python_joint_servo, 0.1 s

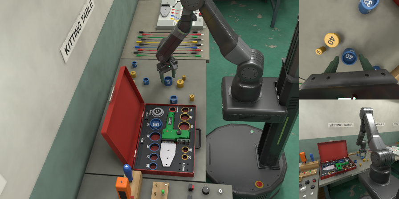R joints 9 46 102 0 33 42, 470 -134 39, 0 0 -100, 78 62 0, 65. Torso joints 435. Base. Camera 313 1118 1191, 15 -68 -72, -99 -12 -9
arm.servo_j([0.165, 0.795, 1.773, 0.002, 0.573, 0.736])
arm.gripper.move(0.065)
torso.move(0.435)
base.move(0.000, 0.000, 0.000)

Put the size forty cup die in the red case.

arm.servo_j([0.165, 0.803, 1.775, 0.002, 0.561, 0.735])
